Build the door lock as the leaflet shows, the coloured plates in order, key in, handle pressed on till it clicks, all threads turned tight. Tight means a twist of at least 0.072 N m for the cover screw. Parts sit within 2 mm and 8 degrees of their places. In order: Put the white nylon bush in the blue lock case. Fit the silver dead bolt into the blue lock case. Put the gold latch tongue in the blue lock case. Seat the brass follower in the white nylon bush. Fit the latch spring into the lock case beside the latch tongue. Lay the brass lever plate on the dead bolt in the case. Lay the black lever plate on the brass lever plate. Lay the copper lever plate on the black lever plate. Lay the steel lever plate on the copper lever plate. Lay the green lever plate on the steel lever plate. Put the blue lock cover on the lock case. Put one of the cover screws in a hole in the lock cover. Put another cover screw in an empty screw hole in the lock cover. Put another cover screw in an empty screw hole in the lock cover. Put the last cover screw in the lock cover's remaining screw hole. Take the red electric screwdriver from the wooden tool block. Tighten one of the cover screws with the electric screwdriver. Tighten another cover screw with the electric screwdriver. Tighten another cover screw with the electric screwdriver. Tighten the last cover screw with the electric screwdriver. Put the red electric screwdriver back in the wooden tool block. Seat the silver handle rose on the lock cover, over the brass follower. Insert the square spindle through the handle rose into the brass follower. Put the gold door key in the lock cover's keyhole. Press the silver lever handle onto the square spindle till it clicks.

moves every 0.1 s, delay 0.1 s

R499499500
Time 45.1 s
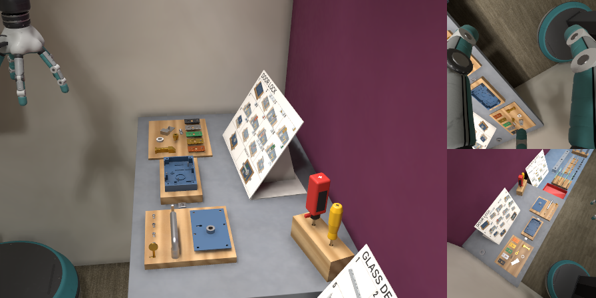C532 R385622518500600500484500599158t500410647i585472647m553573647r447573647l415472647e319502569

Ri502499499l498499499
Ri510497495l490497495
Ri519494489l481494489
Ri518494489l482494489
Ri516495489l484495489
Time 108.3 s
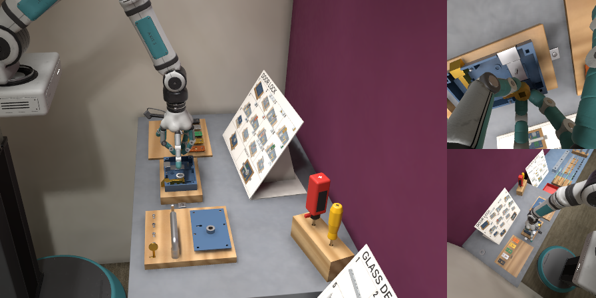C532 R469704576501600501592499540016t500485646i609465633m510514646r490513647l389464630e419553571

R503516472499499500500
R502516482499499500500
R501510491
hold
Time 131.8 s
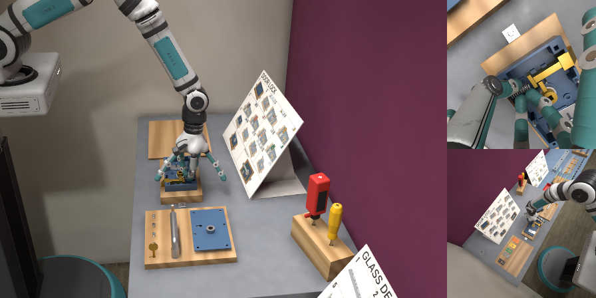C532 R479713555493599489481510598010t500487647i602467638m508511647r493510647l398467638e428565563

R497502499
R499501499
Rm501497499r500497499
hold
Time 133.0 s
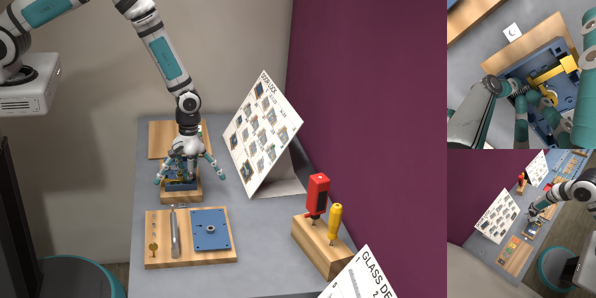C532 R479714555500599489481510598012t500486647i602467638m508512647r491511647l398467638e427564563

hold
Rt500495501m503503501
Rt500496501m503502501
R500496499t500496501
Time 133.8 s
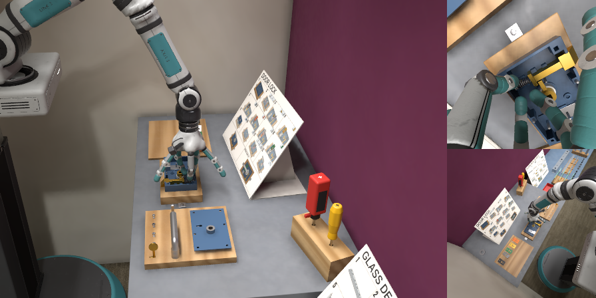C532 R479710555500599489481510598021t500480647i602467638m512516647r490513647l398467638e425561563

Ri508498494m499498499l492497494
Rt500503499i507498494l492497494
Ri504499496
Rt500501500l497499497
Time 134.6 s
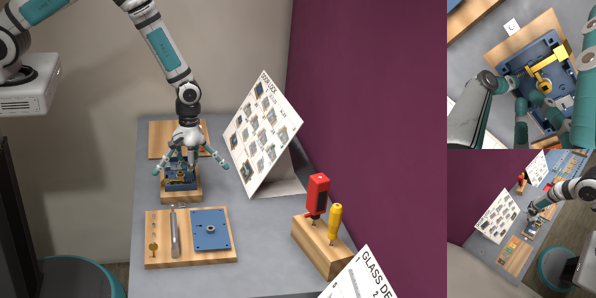C532 R479708559500599490481510598023t500480647i607465634m511516646r488515646l388464630e424559565

R497499551502501500500
R497499552503501499500
R497499552503501499500
R497499552503501500500
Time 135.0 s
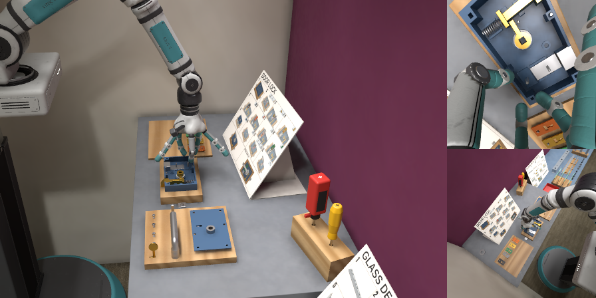C532 R479708580500600492483507598042t500471647i607465634m517523646r483524646l388463629e423560576

R497501552503501500500
R497503552503502500500
R497506551503501500500
R497509549503501500500
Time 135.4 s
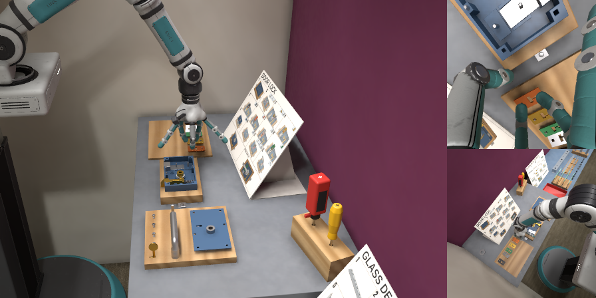C532 R478708603500600496485504599043t500470647i607465634m517524646r482524646l388463629e422562588

R497513545503501500500
R497514540503501500500
R498515532
R498515522
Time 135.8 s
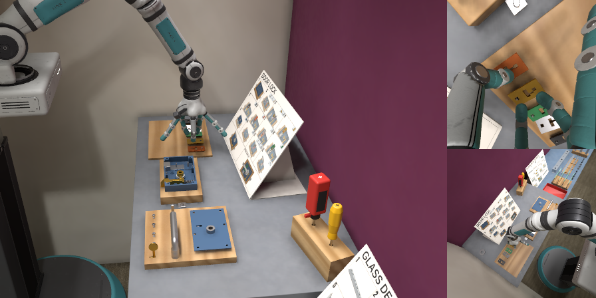C532 R478714623500600499486501599043t500470647i607465634m517524646r482524646l388463629e422569598

R499512512
hold
R499500500
hold
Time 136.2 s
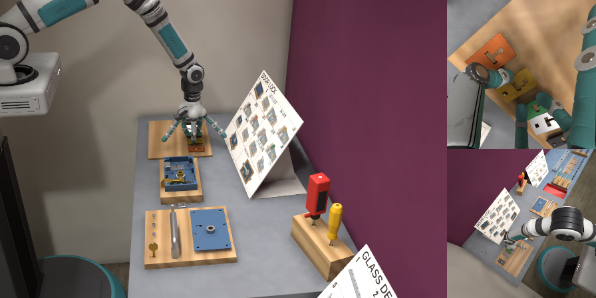C532 R478719630500600499486501599043t500470647i607465634m517524646r482524646l388463629e423574602

R499499499
R499502499
R499507499501501500500
R499509499
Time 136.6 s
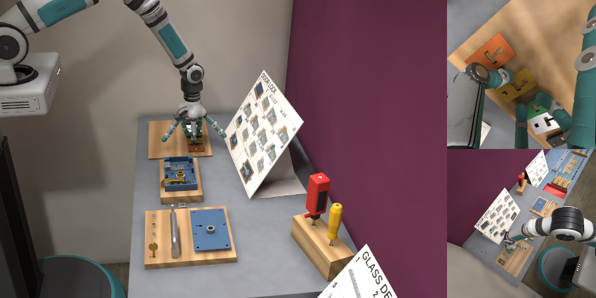C532 R477719630500600500486500599043t500470647i607465634m517524646r482524646l388463629e423574602

R499508498
R499505498
hold
hold
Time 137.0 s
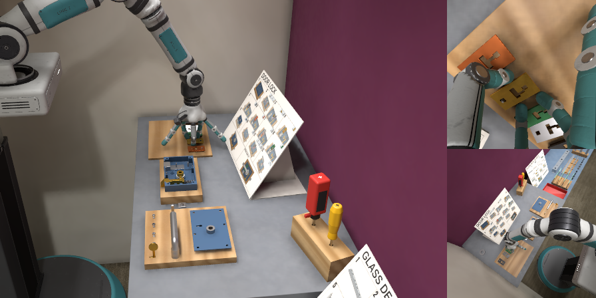C532 R477723630500600500487500599043t500470647i607465634m517524646r482524646l388463629e424577602

hold
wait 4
Rt500503500i506498495m498498500r501498500
Rt500507500m496495500r504495500
Rt500510500m494492500r505493500
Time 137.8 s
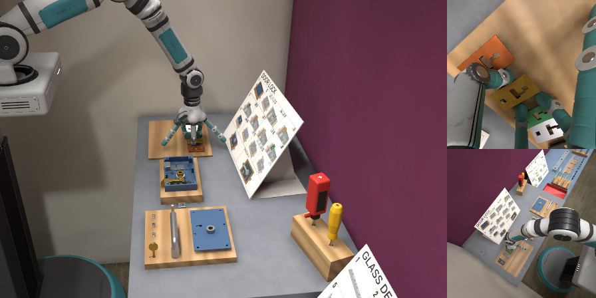C532 R477723630500600500487500599041t500472647i609464633m517523646r483523646l388463629e424577602

Rt500508500m494491500r507491500
Rt500505497m498497498r501498498
Rt500513492i499501501m495491493r505492494l504502504
Rt500521487i496502504m491485489r508486490l506502505
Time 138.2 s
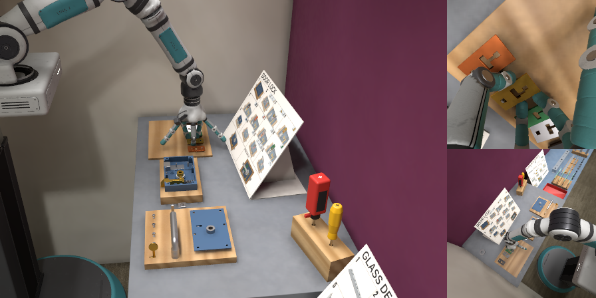C532 R477723630500600500487500599034t500475648i611464631m514521648r486521647l388463629e424577602

Rt500521487i493502506m491484490r509485491l506502505
Rt500522488i493502505r508485492l506502505
Ri494502504m495483492r506484492l506502505
R500497499i496501503l506502504
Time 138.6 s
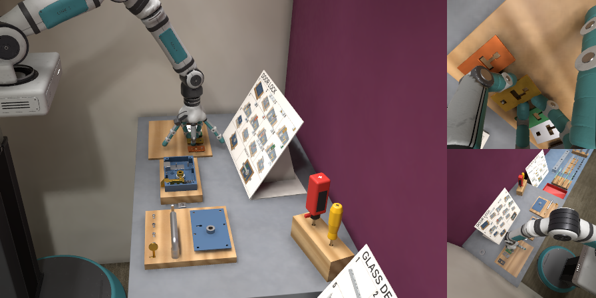C532 R477723630500600500487500599031t500476646i603467638m511521645r488520645l395466636e424577602

R500496499i494502504m496482492r505484492l506502504
R499493499t500521488i494502504l507502504
R499490499i497501502m496483492r504484492l507502504
R499482496i498501501l507502504
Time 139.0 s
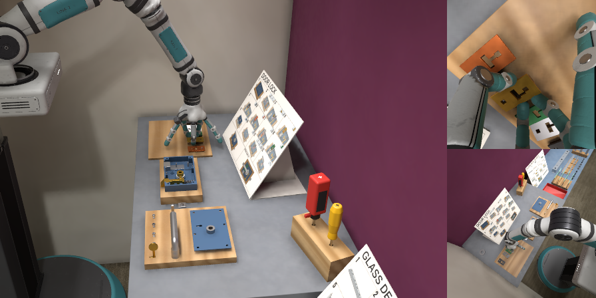C532 R477721630500600500487500599031t500476646i597468642m512520645r488520645l403468641e424576602

R498472492i498501501m496482492r503483493l507502504
R497469479501500500500
R494477461i498501501m497482492
R492488446502500500500
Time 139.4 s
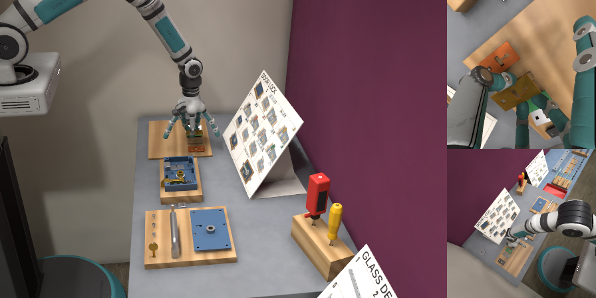C532 R477711624501600501487499599031t500476646i595469643m512520646r488520645l410471645e421567599

R492495442502500501500i498501501r503483492
R492498442502500501500
R492499442502500500500i497500501m498482492r502483492
R491500444
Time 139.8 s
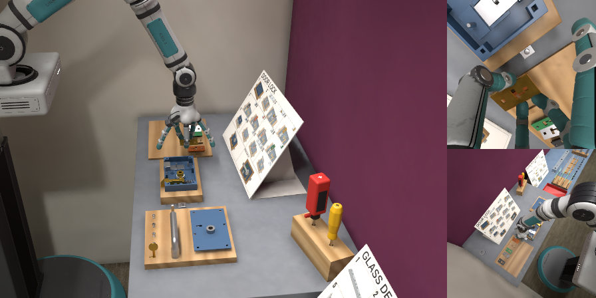C532 R473709600500600505487495599031t500475646i593470644m512519646r488519645l411471645e421560585

R492500449501500500500
R494504459i498501501r501483493
R496509471
R497510483500500501500
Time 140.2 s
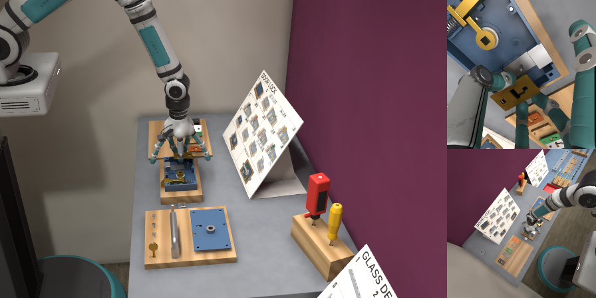C532 R470711580500600506487494599031t500475646i590470645m513519646r487519645l411471645e422557573

R498505493
Rt500523487m499482492
hold
hold
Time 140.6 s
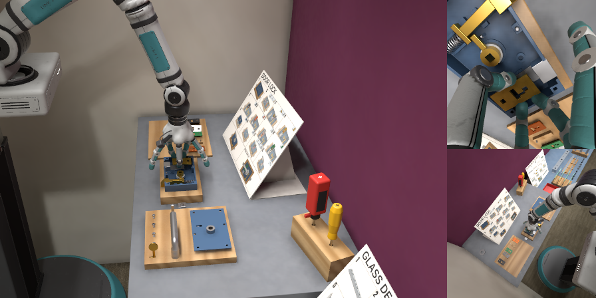C532 R469713578499600507487493599031t500475646i589471645m513519646r487519645l411471645e423559570

R499500499499500499500
R499501499498500497500m499482492r500483492
R499502500498500497500
R499503500
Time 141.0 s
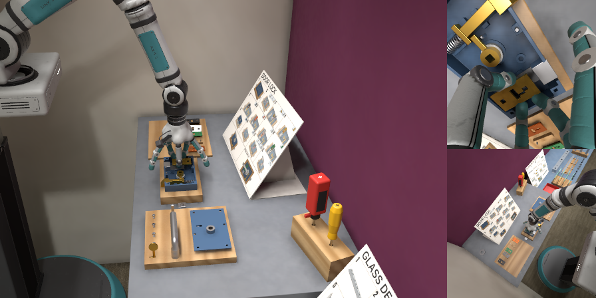C532 R469713578502600505487496599031t500475647i589471645m513519646r487519645l411471645e423559571

R499504499
R500504499m500482492r500483493
R500503499
hold
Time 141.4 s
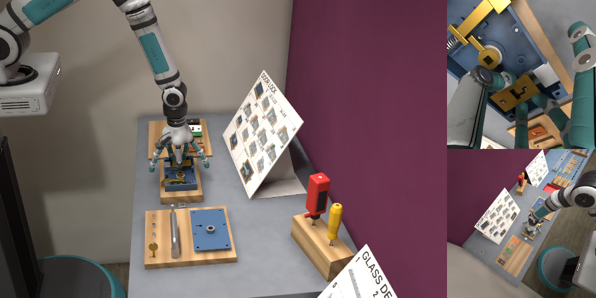C532 R469715578502600504487496599031t500475647i589471645m513519646r487519645l411471645e424560571

R499500499
Rm501482493r499483494
hold
hold
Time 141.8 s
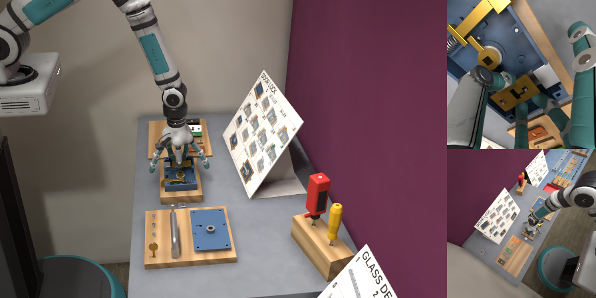C532 R469716578502600504487496599031t500475647i589471645m513519646r487519645l411471645e424561571

Rt500513494m498491497r501492497
Rt500501500m500499500r500499500
Rt500499500m500500499r499500500
Rm501501500r499500500
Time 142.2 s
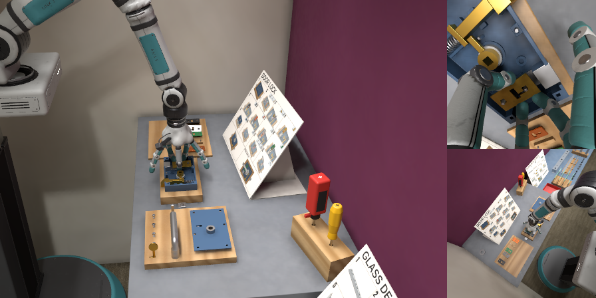C532 R469716578502600504487496599033t500473647i589471645m513519646r487520646l411471645e424561571

Rt500500499r498500499
Rt500500499m501501500r498501499
Rt500499499m502503500r497502500
Rm503503500r497502500
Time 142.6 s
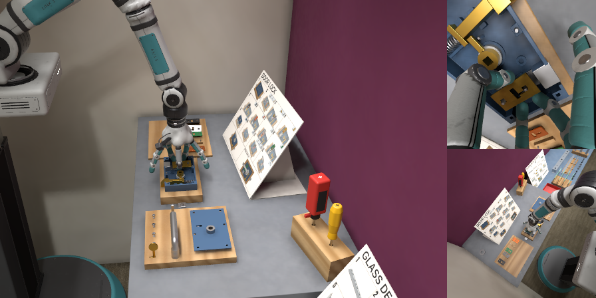C532 R469716578502600504487496599035t500472647i589471645m513519646r486521645l411471645e424561571

R499497500
R499490500
R499485500m502502500
R499484499i510497495m501501501r500500501l490497495
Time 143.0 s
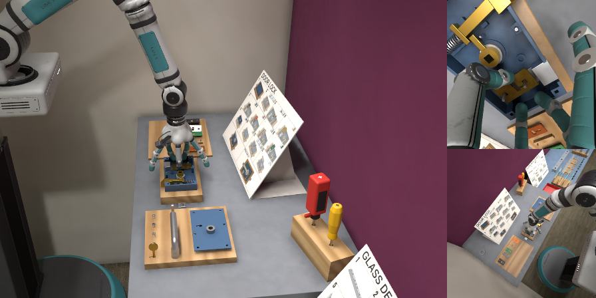C532 R469713578502600504487496599040t500471646i589471645m516522646r484522645l411471645e423559571

R499489499i513496492r500500501l487496492
R500494499i513496492m500501501r500501501l484495489
Ri512496491l487496490
Ri511496491r499501500l489497492
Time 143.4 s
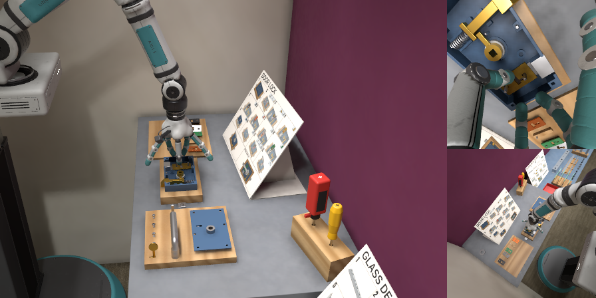C532 R469709578502600504487496599041t500471646i602467638m517523646r484523646l397466637e421556571

Ri509497493l493498494
R499497506t500499500m501501500r499501500
R499493521
R499490537
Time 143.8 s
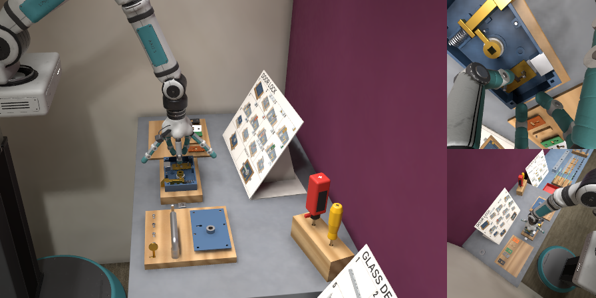C532 R469709580502600504487496599042t500471646i612463629m517524647r483524646l388464630e421556572

R500488548
R500488553499500501500
R500491555
R500497556
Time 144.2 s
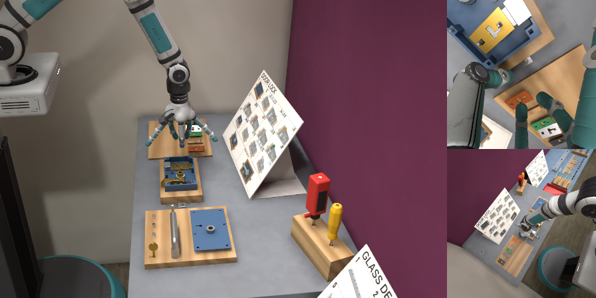C532 R470704601501600503487498599043t500470646i613463629m517524647r483524646l388464629e418555582

R500502556500500500500
R500506555
R499509554500500500500
R499511554
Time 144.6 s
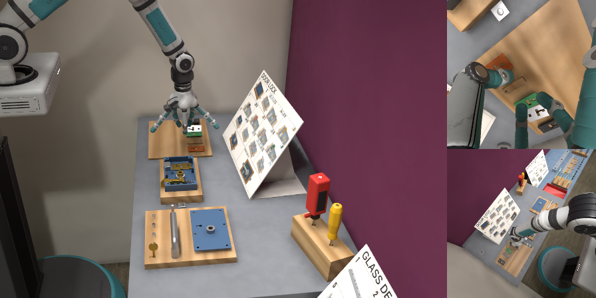C532 R471706625501600502487498599043t500470646i613463629m517524647r483524646l388464629e417559596

R500511555500499500500
R500510555
R500510554500500500500
R500511551
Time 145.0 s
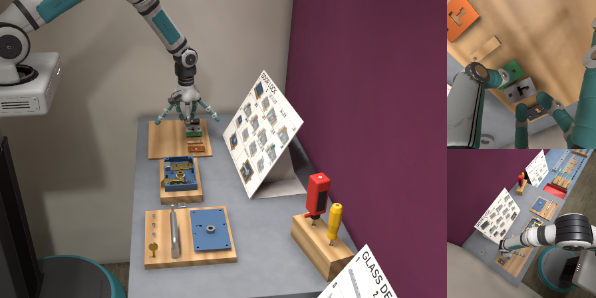C532 R472711649501600501487499599043t500470646i613463629m517524647r483524646l388464629e417569609

R500511546500500500500
R500511538
R499512528
R499511516
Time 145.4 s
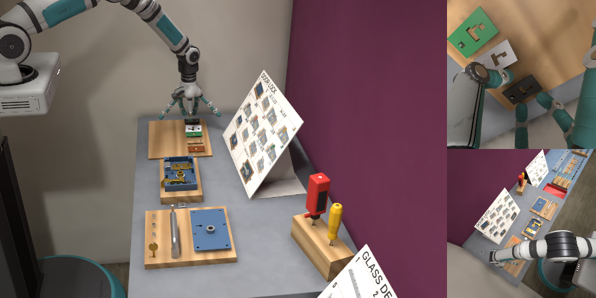C532 R472716667500600500487500599043t500470646i613463629m517524647r483524646l388464629e416581619

R499505506
hold
hold
R500499499
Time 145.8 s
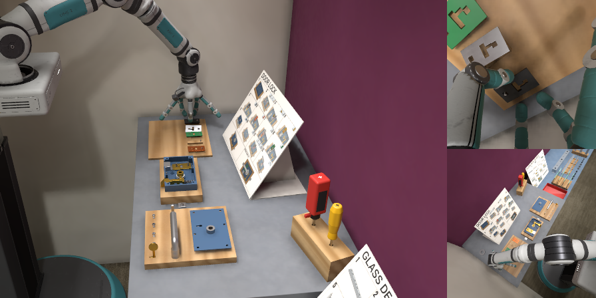C532 R472719670501600500487500599043t500470646i613463629m517524647r483524646l388464629e416586621

hold
hold
R499504499
R499509499
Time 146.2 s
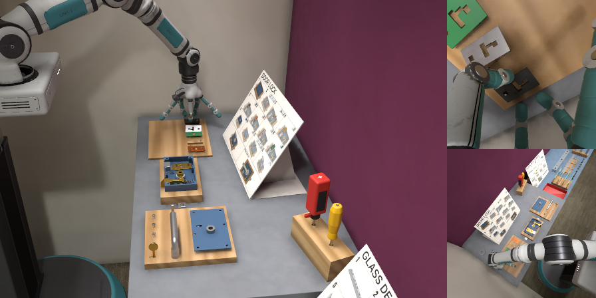C532 R472719671501600500487500599043t500470646i613463629m517524647r483524646l388464629e416586621

R499510499500501500500
R499506500
R499503499500500500500
hold
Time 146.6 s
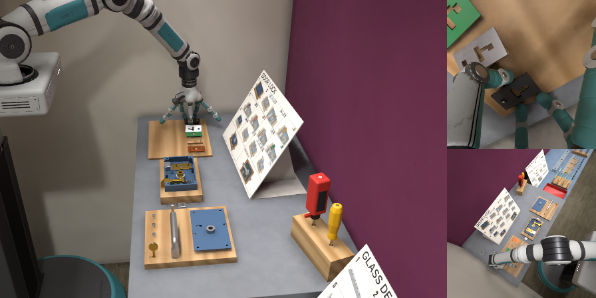C532 R472723671500600500488500599043t500470646i613463629m517524647r483524646l388464629e416589622

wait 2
Rt500503500m498497500r502498500
Rt500506500m496494500r504495500
Rt500509500m494492500r505492500
Rt500510500m494491500r506491500
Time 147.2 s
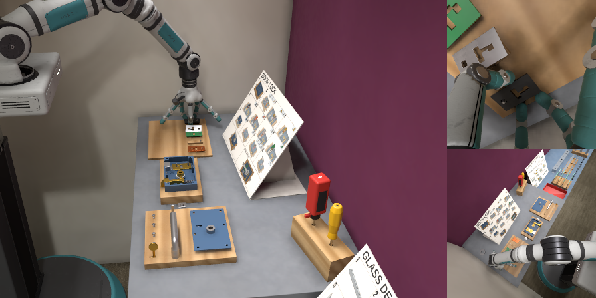C532 R472723671500600500487500599039t500473646i613463629m516522647r484522646l388464629e416590622

Rt500506496i499500501m497495496r503496497l502500502
Rt500515491i496501503m493489492r506490493l505501504
R499500499t500521486i494502506m490485488r509485489l506502505
Ri494502505m491486491r508486491l506502505
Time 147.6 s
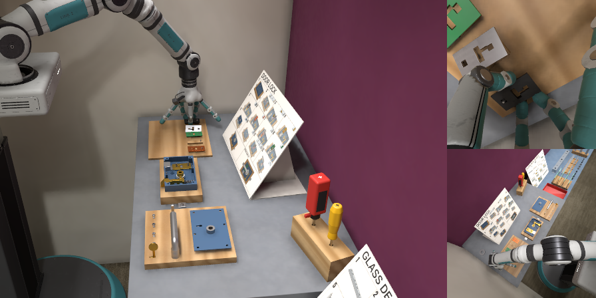C532 R472723671500600500487500599033t500475647i611464631m513520646r487520646l389464631e416590622

Rt500521488i494502505m493484492r507484492l506502505
Ri494502505m496483493r505484493l506502505
R500497499i494502505m497483493l506502504
R500495499t500520489i494502504r504483492l506502504
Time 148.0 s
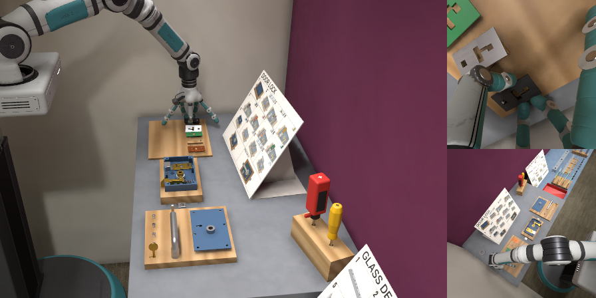C532 R472723671500600500487500599030t500476646i604466637m510520645r489520645l397466637e416590622

R499492499i497501502m497482492l506502504
R499490499r503483492l507502504
R499483497i498501501m497482492l507502504
R499474493
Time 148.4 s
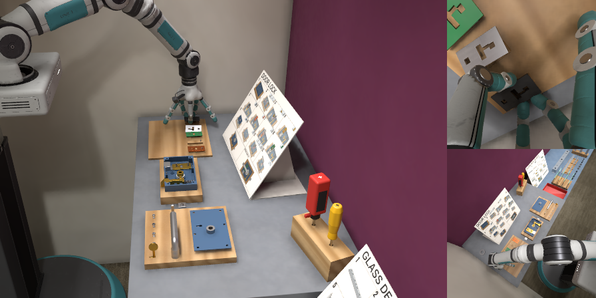C532 R472721671500600500487500599030t500476646i599468640m511519645r489520645l404469642e416588622

R499471482i497501502m498482492r502482492l504501502
R499477464501500501500t500521488i496501502l503501501
R499486451
R499493446501500500500
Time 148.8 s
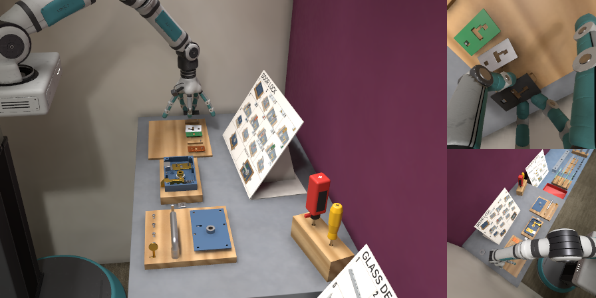C532 R472711663500600501487499599030t500475646i596469642m511519645r488519645l410470645e415576616

R499497446i498501501m499482492r501483492
R499499446501500500500
R499499446t500522488i498501501
R499499445
